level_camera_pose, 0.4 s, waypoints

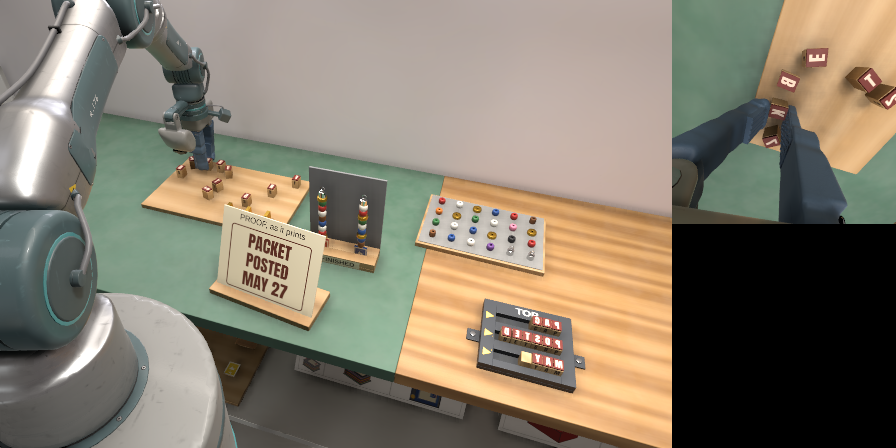R -319 654 992, 0 100 -1, -23 -1 -97, 19. Base. Camera 686, 1 65 76, 100 -2 0
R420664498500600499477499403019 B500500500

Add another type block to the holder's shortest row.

R420659498500600500477500403015 B500499500
